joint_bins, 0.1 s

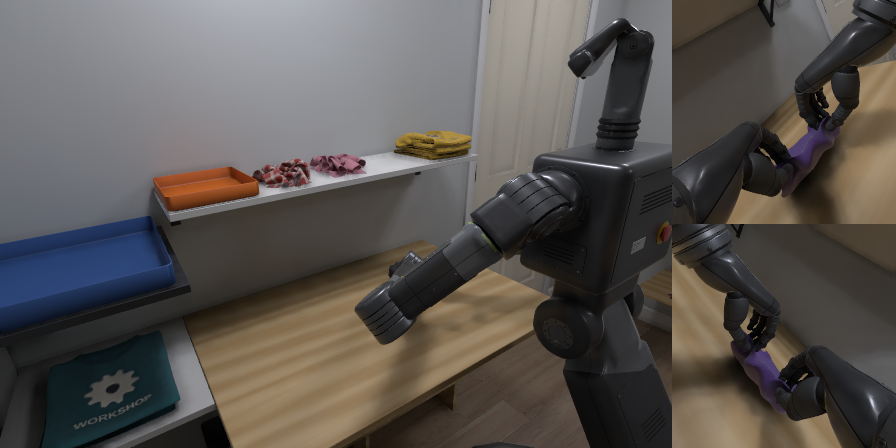R joints 29 25 -66 105 0 -53 55, 435 14 861, 23 20 -95, 88 37 29, 1, tips 17 42 121, 21 59 124, 4 58 124, -12 55 121, -28 58 109. L joints 30 46 -63 108 13 -37 49, 447 110 863, 22 -20 -95, -86 42 -29, 1, tips 17 -43 121, 20 -58 124, 5 -59 124, -12 -56 122, -28 -57 109. Torso joints 390. Base. Camera -360 841 1493, 81 -47 -35, -52 -85 -5

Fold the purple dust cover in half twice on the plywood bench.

132 128 129 128 133 126 126 0 128 128 128 128 128 128 128 128 128 128 128 128 128 128 128 134 128 127 128 135 125 126 0 128 128 128 128 128 128 128 128 128 128 128 128 128 128 128 128 128 128 128
